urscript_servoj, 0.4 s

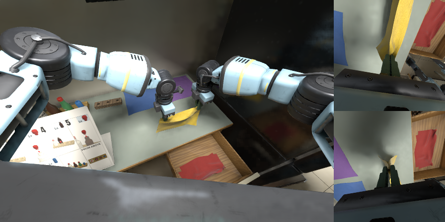R joints 103 18 -105 67 -86 75 -69, 572 -118 931, 1 0 -100, -88 -47 0, 8. L joints 115 12 -121 86 104 -63 7, 483 47 931, -1 0 -100, -88 -47 1, 2. Torso joints 488. Base. Head 5 50. Camera 129 7 1406, 64 6 -77, 9 -100 0
servoj([1.8023, 0.3055, -1.8297, 1.1771, -1.4943, 1.3148, -1.1997]) # right
rq_move(236) # right
servoj([2.0075, 0.2054, -2.1068, 1.5087, 1.8147, -1.0943, 0.1145]) # left
rq_move(251) # left
set_torso([0.488])
set_base([0.000, 0.000, 0.0000])
set_head([0.0885, 0.8719])

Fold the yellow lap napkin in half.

servoj([1.8347, 0.3422, -1.8208, 1.2363, -1.4848, 1.3416, -1.1816]) # right
rq_move(244) # right
servoj([2.0339, 0.2046, -2.0861, 1.5321, 1.8285, -1.1179, 0.1324]) # left
rq_move(253) # left
